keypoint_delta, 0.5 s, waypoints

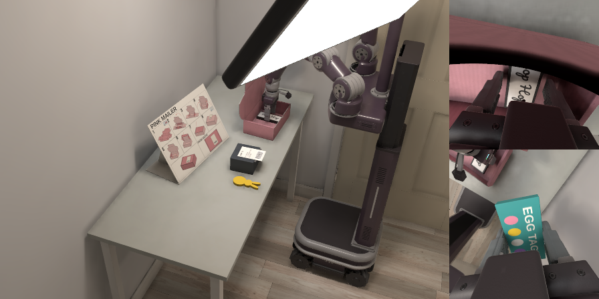R 380 1111 2325, -8 100 5, -38 -8 92, 56. L 241 1429 2167, -1 100 1, 43 0 90, 68. Base. Camera 1461, 0 61 79, 100 0 0

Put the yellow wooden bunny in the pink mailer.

R500500500497499509504501491 L500420490500500500500500500 B500500500
